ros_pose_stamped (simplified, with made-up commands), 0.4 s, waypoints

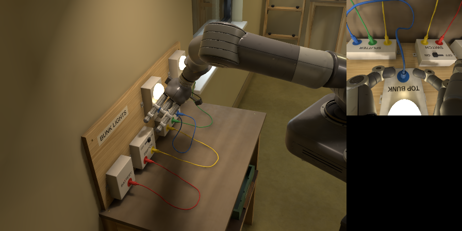R 701 187 190, 46 30 -83, -45 89 7, 40, tips 0 -33 158, 30 124 158, 0 30 160, -30 119 162. Camera -273 885 976, 66 -50 -56, -64 -76 -7
pose: {position: {x: 0.7008, y: 0.1871, z: 0.1899}, orientation: {x: -0.215, y: 0.933, z: 0.099, w: 0.270}}
gripper: {position: 0.0398}
thumb: {thumb_x: 0.0000, thumb_y: -0.0326, thumb_z: 0.1576}
index: {index_x: 0.0303, index_y: 0.1239, index_z: 0.1577}
middle: {middle_x: 0.0000, middle_y: 0.0304, middle_z: 0.1598}
ring: {ring_x: -0.0303, ring_y: 0.1188, ring_z: 0.1621}

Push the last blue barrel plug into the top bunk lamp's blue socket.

pose: {position: {x: 0.6824, y: 0.1766, z: 0.2105}, orientation: {x: -0.216, y: 0.936, z: 0.094, w: 0.263}}
gripper: {position: 0.0400}
thumb: {thumb_x: 0.0000, thumb_y: -0.0325, thumb_z: 0.1576}
index: {index_x: 0.0303, index_y: 0.1247, index_z: 0.1568}
middle: {middle_x: 0.0000, middle_y: 0.0311, middle_z: 0.1597}
ring: {ring_x: -0.0303, ring_y: 0.1251, ring_z: 0.1567}
